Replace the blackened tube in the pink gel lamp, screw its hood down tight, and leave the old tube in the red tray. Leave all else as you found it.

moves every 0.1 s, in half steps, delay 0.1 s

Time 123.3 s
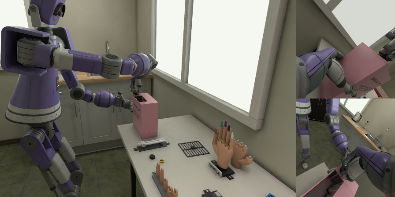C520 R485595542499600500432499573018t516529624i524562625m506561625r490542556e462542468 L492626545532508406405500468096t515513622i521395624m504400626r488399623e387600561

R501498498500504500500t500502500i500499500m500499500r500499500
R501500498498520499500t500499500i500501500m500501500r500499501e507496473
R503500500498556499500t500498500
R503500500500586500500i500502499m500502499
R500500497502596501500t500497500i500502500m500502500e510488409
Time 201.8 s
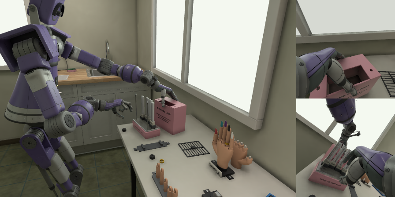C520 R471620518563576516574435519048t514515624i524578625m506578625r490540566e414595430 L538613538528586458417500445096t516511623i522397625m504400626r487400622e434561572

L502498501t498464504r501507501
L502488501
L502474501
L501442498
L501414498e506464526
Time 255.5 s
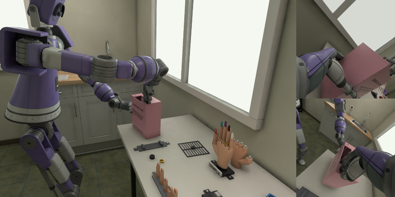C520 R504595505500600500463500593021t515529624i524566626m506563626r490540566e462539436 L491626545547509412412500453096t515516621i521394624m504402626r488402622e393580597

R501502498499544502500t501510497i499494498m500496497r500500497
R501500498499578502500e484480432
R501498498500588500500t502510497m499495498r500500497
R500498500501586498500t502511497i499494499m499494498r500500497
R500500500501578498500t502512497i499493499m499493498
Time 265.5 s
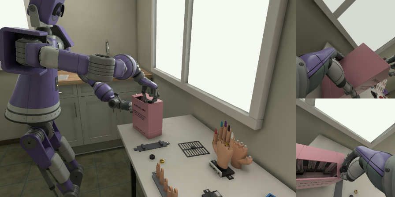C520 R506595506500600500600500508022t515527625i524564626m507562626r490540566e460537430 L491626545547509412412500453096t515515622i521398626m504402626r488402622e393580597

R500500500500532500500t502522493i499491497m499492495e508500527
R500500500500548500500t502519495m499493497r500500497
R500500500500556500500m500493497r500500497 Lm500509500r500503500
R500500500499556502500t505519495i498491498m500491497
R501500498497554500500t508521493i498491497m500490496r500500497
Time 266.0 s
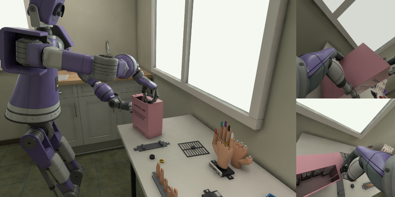C520 R506595506500600501596500473018t510530624i524562625m506562625r490540561e462538438 L491626545547509412412500453096t515515622i521399626m504402626r487402622e393580597

R501500498498548499500t510524492i498490497m499488495r500501497e505502545
R501500498498528499500t511525491i497490496m499487494
Rr500501497
Rt512525491r500501498
hold
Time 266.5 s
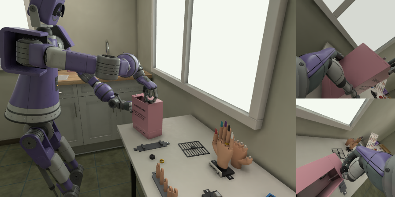C520 R506595506500600500585500448017t509530624i524561625m506562625r490542557e463539447 L491626544546509412412500453096t515515622i521399626m504402626r487402622e393580597

Rt508516496i499494498m500492497
Rt501503500i500499500m500499500r500500501
Rt500499500i500501500m500501500r500499501
Rt500499500i500502500m500502500
Rt501499500i500502500m500502500
Rt501499500i500503500m500503500 Lt499478504i500513503r500504501
R499500502t503494500i500507500m500507500r500500502
Rt505487499i500513500m500512500r500499505
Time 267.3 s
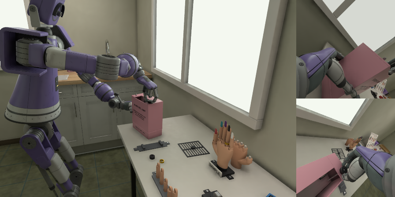C520 R506595505500600500585500448023t509526624i524564625m506565625r490541557e463539446 L491626544546509412412500453096t515515622i521398625m504402626r487402622e393580597

Rt505489500i500512500m500512500r500499506
Rr500499506 Li500516503r500502500
Rt501499500i499504500
Rt501500500r500500502
Li500512503r500504501
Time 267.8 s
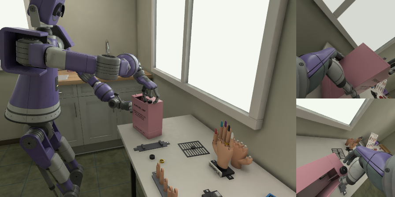C520 R506595506500600500585500448049t514515624i524578625m506578625r490540565e463539447 L491626545547509412412500453096t515515622i521400626m504402626r487402622e393580597

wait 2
Li499515503r500502500
R501490498
R501466496502496501500
R501452488502486501500
R503464468500468500500 Li500512503r500504501
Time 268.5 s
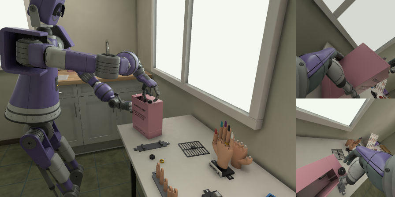C520 R506591505500600500587500450049t515515624i523578625m506579625r490540566e463538446 L491626545547509412412500453096t515515622i521399626m504402626r487402622e393580597

R503484451500450500500
R503494441500442500500e479484395
R503496441500440500500e470484396 Li499515503r500502500
R503498443500440500500e463488403
R503498443500440500500e459490408
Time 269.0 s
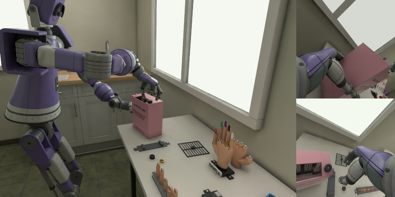C520 R507587492500600500600500494049t515515624i523578625m506579625r490540566e459533424 L491626545547509412412500453096t515515622i521398626m504402626r487402623e393580597

R503498441502440501500e455490415 Li500512503r500503500
R503500441502440501500e454490423
R504496442500440500500
R505498445500442500500
R505498445500442500500
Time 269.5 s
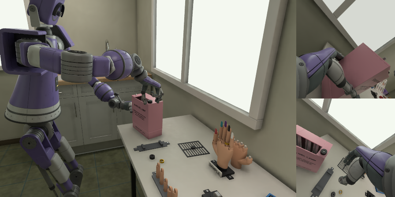C520 R508587477500600500589500546049t515515624i523578625m506579625r490540566e448530403 L491626545547509412412500453096t515515622i521397625m504402626r487402622e393580597

R504498442500440500500
R504500442500438500500
R504510442500438500500
R503532443500440500500
R501562450500448500500
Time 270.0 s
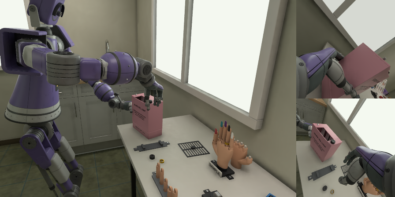C520 R509588462500600500553500585049t515515624i523578625m506579625r490540566e441530395 L491626545547509412412500453096t515515622i521397625m504402626r487402622e393580597

R502594470500464500500
R500620486500480500500e511548522
R498632496e512552528
R498634499e510558531
R500632500e510566539 Lr500504501
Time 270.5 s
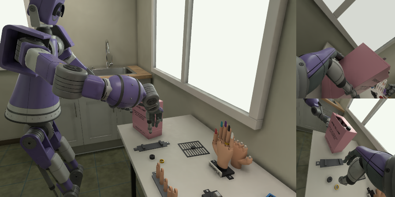C520 R509615457499600500533500594049t515515624i523578625m506579625r490540566e442542399 L491626545547509412412500453096t515515622i521397625m504402626r487402622e393580597

R500620500e508564540
R500592500
R500564500
R502528501
hold
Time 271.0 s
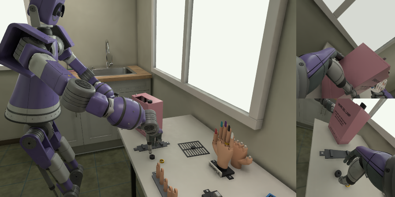C520 R509640457500600500533500594049t515515624i523578625m506579625r490540566e444556409 L491626545547509412412500453096t515515622i521397625m504402626r487402623e393580597

hold
hold
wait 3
R500522500t500505500i500496500m500495500
R500544500
R499554502t500505500i500495500m500495500
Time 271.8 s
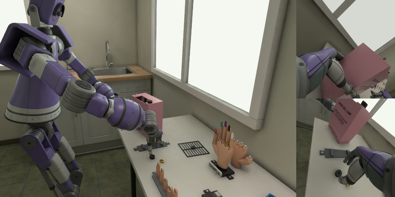C520 R509641456500600500533500594048t515516624i523578625m506578625r490540566e444558410 L491626545547509412412500453096t515515622i521397625m504402626r487402623e393580597

R502546501t500504500i500496500m500495500
R499528502t500504500i500496500m500495500
Ri500496500m500495500
R500500500t500504500i500496500m500495500
Rt500504500i500496500m500495500
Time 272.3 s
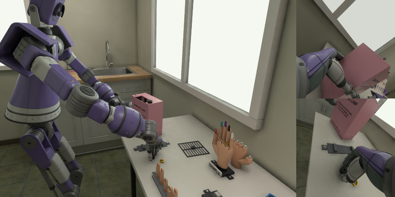C520 R509650457500600500533500594033t515522624i523571625m506569625r490540566e444564416 L491626545547509412412500453096t515515622i521397625m504402626r487402623e393580597

Rt500504500i500496500m500495500
Rt500504500i500496500m500495500
Rt500504500i500496500m500495500
Rt500501500i500496500m500495500
Rt500499500i500496500m500500499
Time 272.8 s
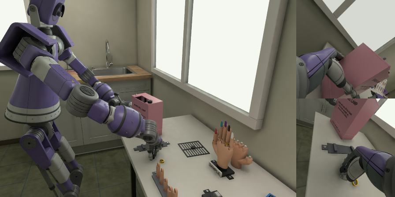C520 R509650457500600500533500594022t515527624i523565625m506562626r490540566e444564416 L491626545547509412412500453096t515515622i521397625m504402626r487402623e393580597

Ri500496500m500501499
Rt500502499i501500500m500498499
Rt500509498i500499499m500495499
Rt501513497i499497498m500493498r500500497
Rt501510498i499496499m499495498
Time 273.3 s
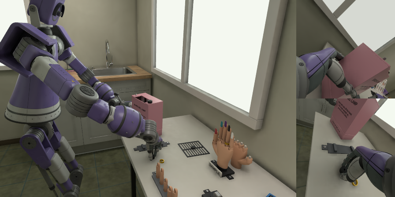C520 R509650457500600500533500594021t515526624i524562625m507561625r490540566e444564416 L491626545547509412412500453096t515515622i521397625m504402626r487402623e393580597

R500496500t501511498i499495499m499494498r500500497
R500478500r500500497
R501452498500498500500
R501420498500496500500r500500497e501446457
R500394500500494500500r500501497e503432451
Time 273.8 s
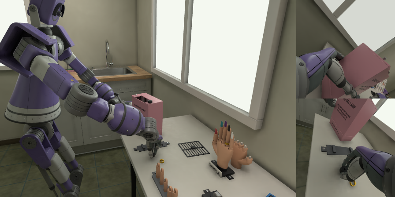C520 R509646457500600500533500594019t515528624i524562625m506560625r490540561e444561413 L491626545547509412412500453096t515515622i521397625m504402626r487402623e393580597

R500378500500492500500t501512497i499494498m500493497e499428453
R499374502500490500500t501513496r500501498e496436461
R502364501500490500500t501514496i499493498m500492497r500501498e495436465
R500368500500492503500e497442473
R500366500500492503500r500501499e499444480
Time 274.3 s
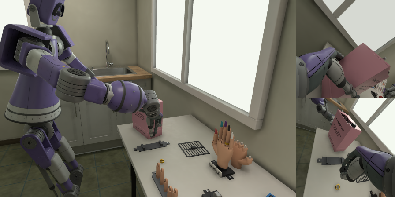C520 R509615457501600500526500597019t515528624i524562625m506560625r490541557e443544401 L491626545547509412412500453096t515515622i521397625m504402626r487402623e393580597

R499366509502488501500r500501499e501448488
R490380535500480500500e511456505
R481404565500474500500e526468523
R472440600499466502500e536482542
R466482618500464503500e545498558
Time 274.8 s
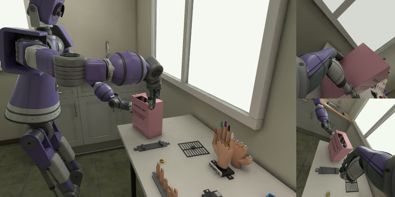C520 R507583464501600500512500599018t515528624i524562625m506560626r490543556e445531400 L491626545547509412412500453096t515515622i521397625m504402626r487402623e393580597

R464496628502460501500e548504571
R463504630500460500500e547506579
R463504630500462500500e546506588
R464504628500462500500e540506596
R463506626500462500500e536508606
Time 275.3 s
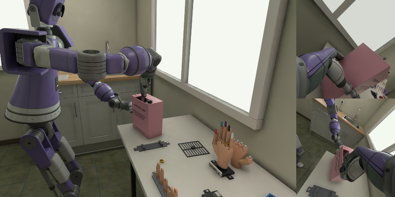C520 R498581496500600500478500598018t515528624i524562625m506560626r490543556e457532419 L491626545547509412412500453096t515515622i521397625m504402626r487402623e393580597

R462504627503462500500e528506613
R461504629502462501500e522504623
R465504620500464500500e512502626
R470502601501470498500 Li499513503r501503500
R479500571501480498500
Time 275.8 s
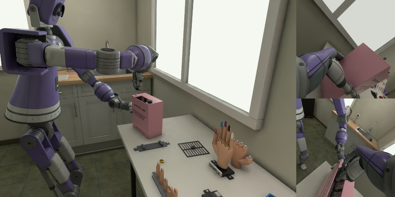C520 R488583529499600500446500584018t515528624i524562625m506560626r490543556e464533449 L491626545547509412412500453096t515515622i521397625m504402626r487402623e393580597

R489502536500490500500
R496502512500496500500
R500500500
hold
hold
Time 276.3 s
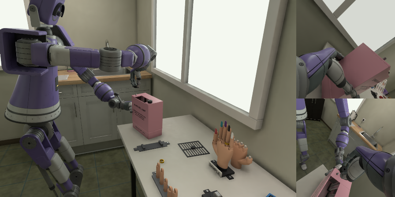C520 R485583538500600500438500578018t515528624i524562625m506560626r490543556e463533460 L491626545547509412412500453096t515515622i521397625m504402626r488402622e393580597

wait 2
R500522503
R501542506m500491496
R499548504
R500534503
R499520502
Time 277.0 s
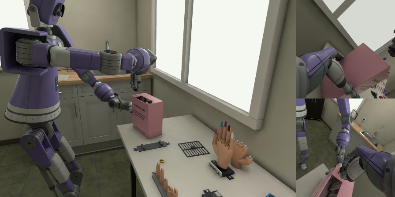C520 R485589539500600500438500579018t515528624i524562625m507560625r490543556e463537462 L491626545547509412412500453096t515515622i521397625m504402626r488402622e393580597

hold
R500502500
hold
hold
R500502500
